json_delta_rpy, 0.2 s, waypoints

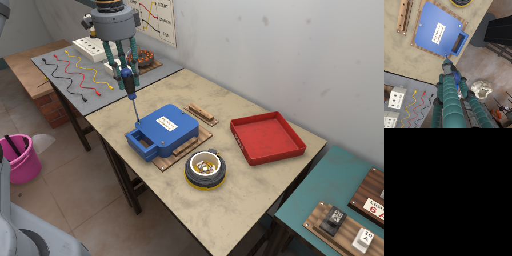R 569 156 229, -3 0 -100, -70 -72 2, 36. Base. Camera 106 -282 594, 65 33 -68, 42 -91 -4

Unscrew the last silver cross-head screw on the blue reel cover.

{"arm": {"position": {"x": -3.5, "y": 2.8, "z": -2.0}, "rotation": {"roll": 0.2, "pitch": -0.4, "yaw": 49.5}, "grip": 0.00}, "base": {"forward": 0.1, "left": 0.0, "turn_left": 0.0}}
